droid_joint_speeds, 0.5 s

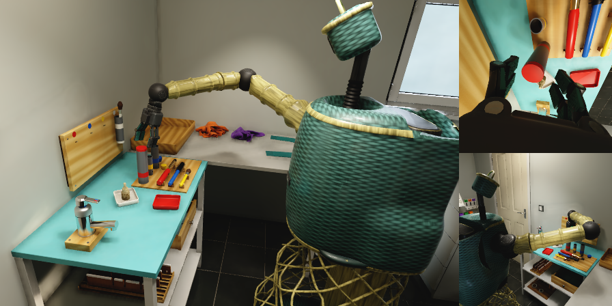R joints 112 55 67 99 98 68 -21, 816 -311 220, 25 14 -96, -87 47 -16, 70. Torso joints 623. Base. Camera 380 900 731, 3 -91 -40, -100 -7 7

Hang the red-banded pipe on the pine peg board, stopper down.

[-0.16, 0.45, 0.02, 0.63, -1.27, -0.78, 1.48, 0.37, -0.001, 0.000, 0.000, 0.002]
